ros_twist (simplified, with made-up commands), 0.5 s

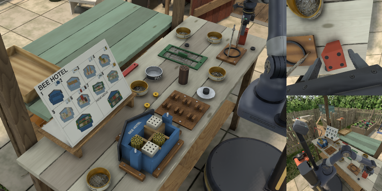R 389 -423 93, 0 0 -100, 23 -97 0, 76. Base. Camera -120 1369 1139, 43 -60 -67, -81 -58 0

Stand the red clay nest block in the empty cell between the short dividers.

twist: {linear: {x: 0.000, y: 0.000, z: -0.002}, angular: {x: 0.00, y: 0.00, z: 0.00}}
gripper: {position: 0.046}
cmd_vel: {linear: {x: 0.000, y: 0.000}, angular: {z: 0.000}}
